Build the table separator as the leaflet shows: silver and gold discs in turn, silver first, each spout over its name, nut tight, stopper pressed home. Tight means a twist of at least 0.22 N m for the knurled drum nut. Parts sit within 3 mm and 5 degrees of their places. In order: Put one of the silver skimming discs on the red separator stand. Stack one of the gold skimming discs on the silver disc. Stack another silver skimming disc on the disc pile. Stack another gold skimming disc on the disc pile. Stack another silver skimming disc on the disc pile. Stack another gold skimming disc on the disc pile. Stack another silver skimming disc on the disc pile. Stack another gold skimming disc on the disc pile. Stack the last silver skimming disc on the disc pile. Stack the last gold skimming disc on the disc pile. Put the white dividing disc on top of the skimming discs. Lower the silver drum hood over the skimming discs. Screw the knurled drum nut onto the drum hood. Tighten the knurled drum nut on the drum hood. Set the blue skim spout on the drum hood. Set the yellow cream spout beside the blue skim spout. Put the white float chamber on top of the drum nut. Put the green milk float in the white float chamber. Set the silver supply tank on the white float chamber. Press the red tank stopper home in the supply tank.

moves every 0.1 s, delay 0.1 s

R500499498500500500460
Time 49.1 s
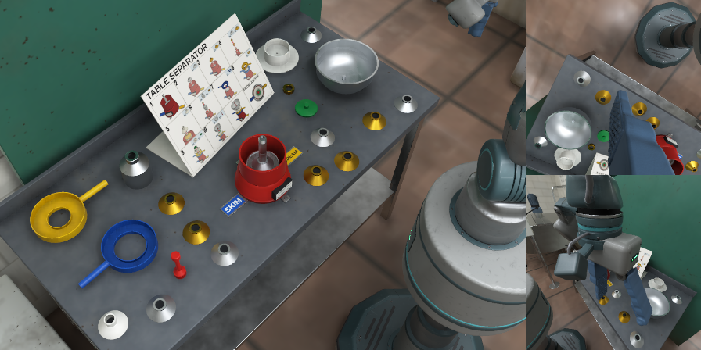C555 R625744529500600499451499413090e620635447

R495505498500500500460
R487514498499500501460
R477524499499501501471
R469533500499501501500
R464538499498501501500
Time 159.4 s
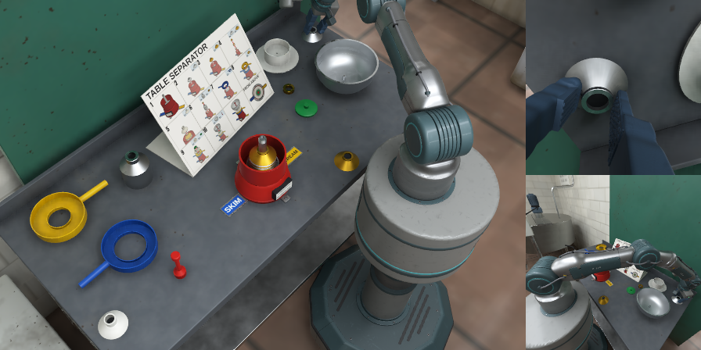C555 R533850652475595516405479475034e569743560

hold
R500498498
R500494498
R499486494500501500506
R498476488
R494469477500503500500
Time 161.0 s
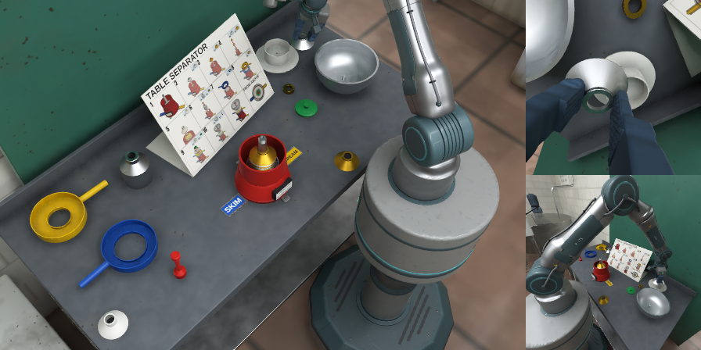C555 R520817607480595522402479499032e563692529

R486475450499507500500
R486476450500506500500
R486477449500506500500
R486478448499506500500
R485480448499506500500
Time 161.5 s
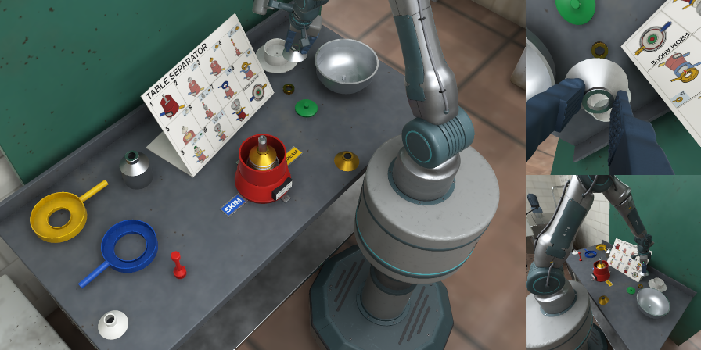C555 R512805580483595525403479512032e563677508

R485482447499507500500
R485484446499507500500
R485486446499507500500
R485488446499507501500
R485491445499508501500
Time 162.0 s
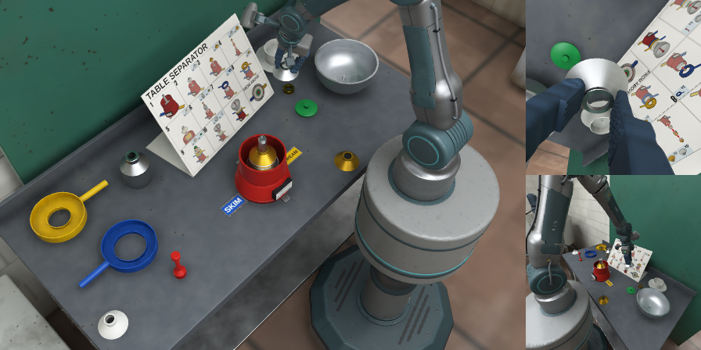C555 R504796553486595527405480525032e565669489

R485492445499509500500
R485494445499509500500
R485495445499510500500
R485496444499510500500
R485498444499508500500
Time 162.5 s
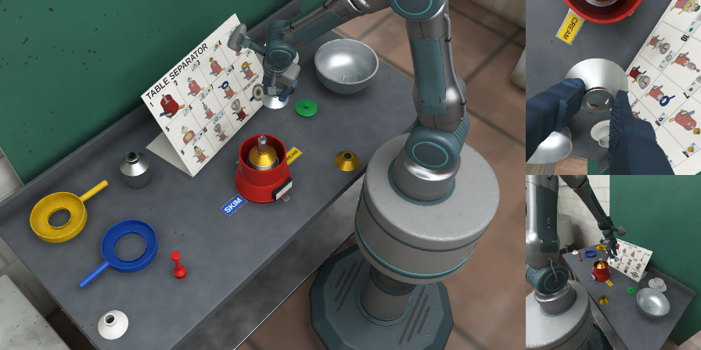C555 R496792524491595529411479540032e566666476

R486504447499507500500
R487511452498508500500
R491519464498506500500
R495524481
R499521494
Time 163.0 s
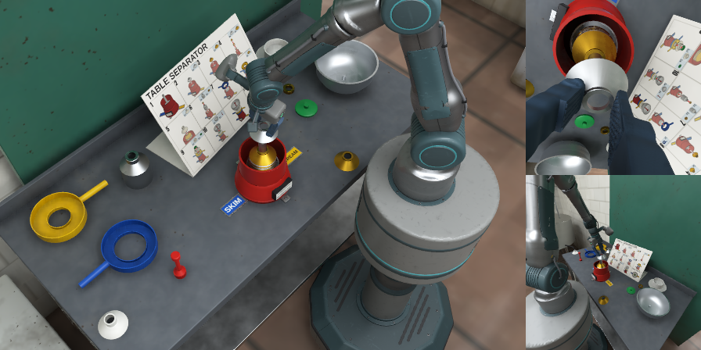C555 R489796498495595530418479553032e559668468

R501510499
hold
hold
hold
hold
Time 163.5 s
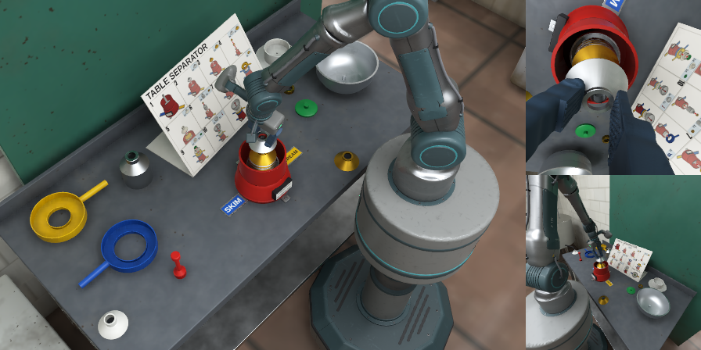C555 R489802496495596529418480553032e555670468

hold
R501499502
hold
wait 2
R502503501501501500500
R502507502502500500500
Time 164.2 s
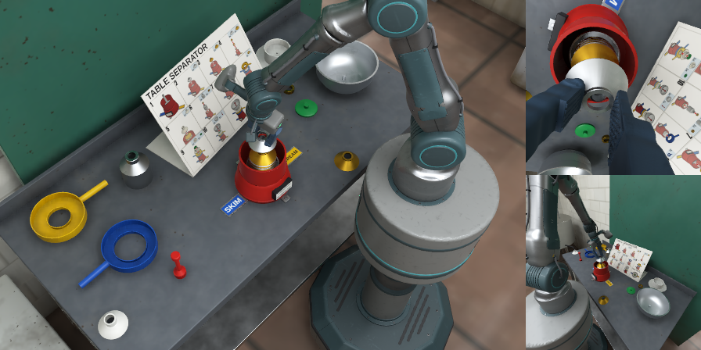C555 R489802497495596529418480553032e555670469

R501511501
R501514500500500500500
R502519500499501498500
R502522501498500497500
R501519500497500496500
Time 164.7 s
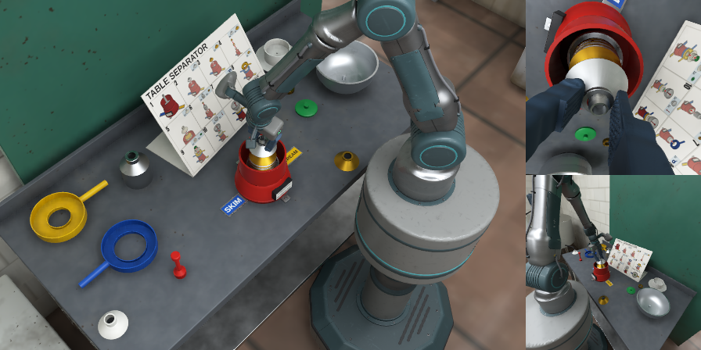C555 R489809497496595530418480553032e549673469

R501513500497500496510
R501506500498500497508
hold
hold
hold
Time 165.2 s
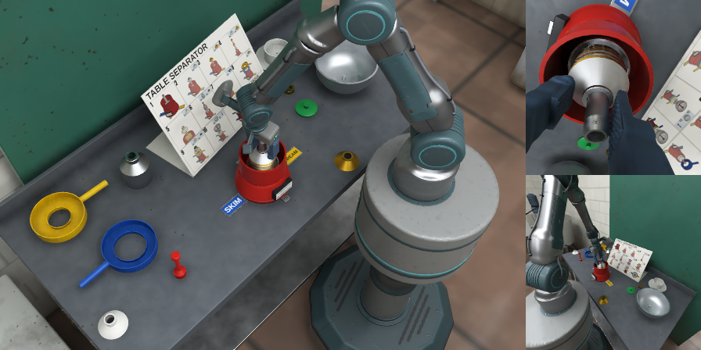C555 R489816497502597526417487554042e542676471

hold
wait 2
R500490501
R499481502
R499472502
R500468501
